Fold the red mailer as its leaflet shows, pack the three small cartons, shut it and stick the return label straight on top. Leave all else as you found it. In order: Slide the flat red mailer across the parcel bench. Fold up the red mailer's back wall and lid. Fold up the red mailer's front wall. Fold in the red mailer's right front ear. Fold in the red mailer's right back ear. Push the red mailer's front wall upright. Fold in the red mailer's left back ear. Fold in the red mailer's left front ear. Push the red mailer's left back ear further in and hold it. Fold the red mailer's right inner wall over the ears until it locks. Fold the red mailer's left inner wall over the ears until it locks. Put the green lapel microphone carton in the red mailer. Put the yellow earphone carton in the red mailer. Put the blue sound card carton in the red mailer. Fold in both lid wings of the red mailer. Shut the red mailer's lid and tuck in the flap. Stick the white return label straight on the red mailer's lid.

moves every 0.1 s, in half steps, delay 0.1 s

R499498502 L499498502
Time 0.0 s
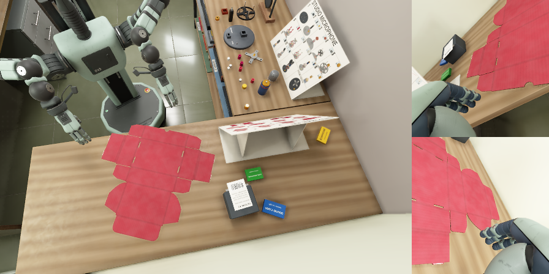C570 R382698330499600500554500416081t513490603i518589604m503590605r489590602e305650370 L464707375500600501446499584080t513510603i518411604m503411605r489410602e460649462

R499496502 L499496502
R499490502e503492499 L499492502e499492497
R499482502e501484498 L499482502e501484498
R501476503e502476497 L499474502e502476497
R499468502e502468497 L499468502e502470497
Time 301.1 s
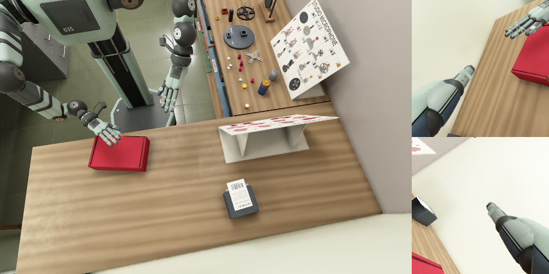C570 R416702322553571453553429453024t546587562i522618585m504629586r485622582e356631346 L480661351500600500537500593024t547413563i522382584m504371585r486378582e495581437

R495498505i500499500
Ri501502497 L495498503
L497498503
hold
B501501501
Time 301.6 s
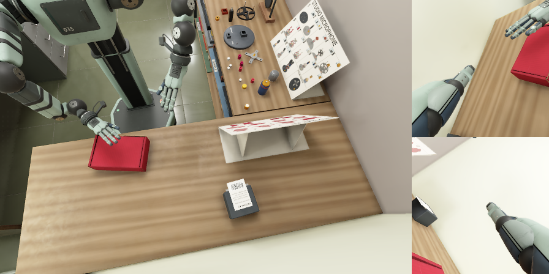C570 R415702322553571453553429453023t546587562i522617585m504629586r485622582e356631346 L480661352500600500537500593024t547413563i522382584m504371585r486378582e495581438

B506506503
B514513506
B522520510
B530527514
R507502498 B536533517
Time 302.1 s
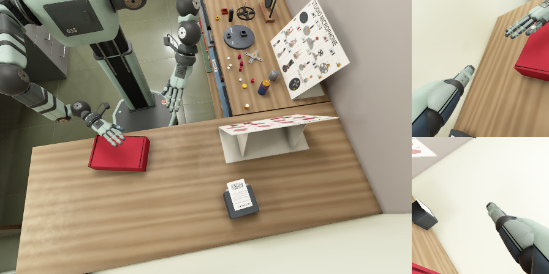C570 R422702320554571454554429455024t546587562i522618585m504629586r485622582e364631341 L486660350500600500535500594024t547413563i522382584m504371585r486378582e501581435

B541538519
B544542521
B546545522
B548546523
Ri500499500 B547544522
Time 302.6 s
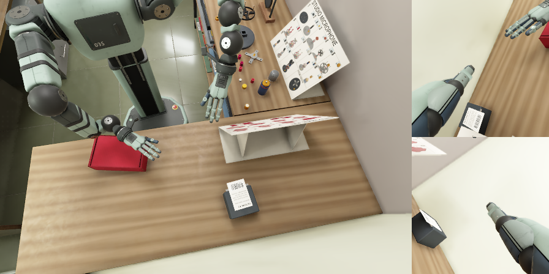C570 R459702306557571458557429459024t546587562i522618585m504629586r485622582e398631323 L520661341500600500528500596024t547413563i522382584m504371585r486378582e528581428

Ri500502497 B545542521
B543541520
Ri500504495 B538536518
B532530515
B526524512
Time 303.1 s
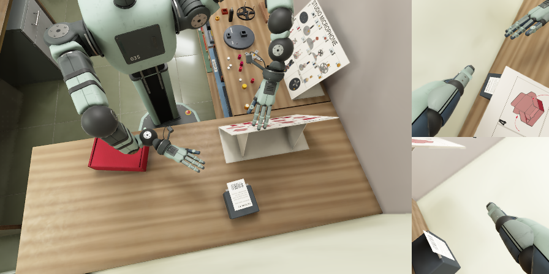C570 R498702294560571463561430463024t546587562i522618585m504629586r485622582e435631307 L557661334500600500521500598024t547413563i522382584m504371585r486378582e556581422

B519518509
B511510505
Ri500499500
Ri500502497
hold
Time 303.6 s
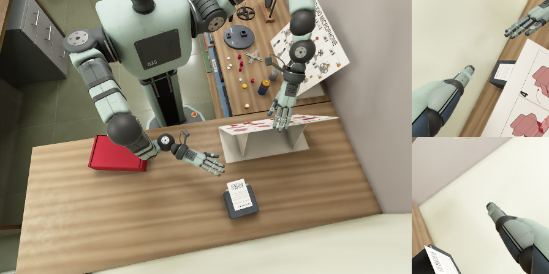C570 R513702291561571465562430465024t546587562i522618585m504629586r485622582e449631302 L570661333499600500518500598024t547413563i522382584m504371585r486378582e567581420

hold
hold
hold
hold
hold
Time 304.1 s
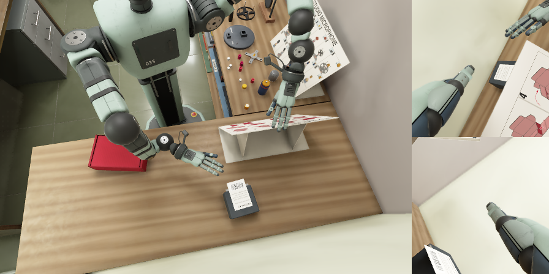C570 R512702291561571465562430465024t546587562i522618585m504629586r485622582e449631302 L570661333500600500518500598024t547413563i522382584m504371585r486378582e567581420

hold
hold
Rt501500501
Rt514488507i500496504m500496504r500498502
Rt519465522i499486512m501485512r501468518
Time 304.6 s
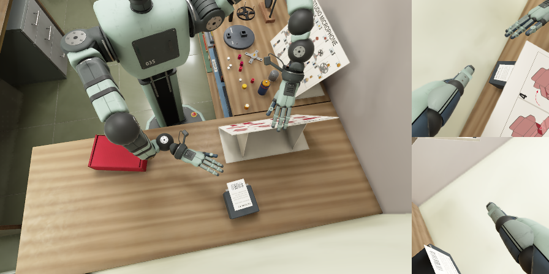C570 R512702292561571465562429465024t547587563i522618585m504629586r485622582e449631302 L569661333500600500518500598024t547413563i522382584m504371585r486378582e567581420

Rt505440535i498476517m501475516r504428509
Rt472424536i498477513m501468514r506418475
Rt454433522m501477508r505445457
Rt460461508m500485503r502481464
Rt478478498m500494501
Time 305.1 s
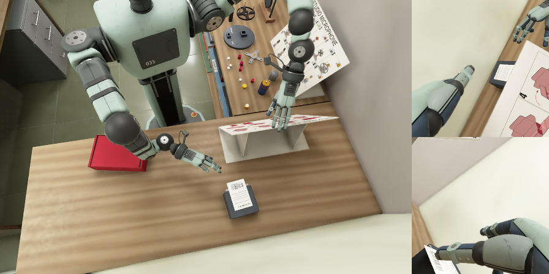C570 R512702291561571465562429465069t539511605i520589604m505595604r491535571e449631302 L569661333500600500518500598024t547413563i522382584m504371585r486378582e567581420

Rt491490497r500500495
R501512503498500495500t493501499i501499500m500497500e476530489
R507540503492500483500t495508500i501495500m500494500e430608484
R509566495486500474500t497512501i501493500m500491500e417662504
R514572484482502472500t499511500i500494499m500489500e445662539
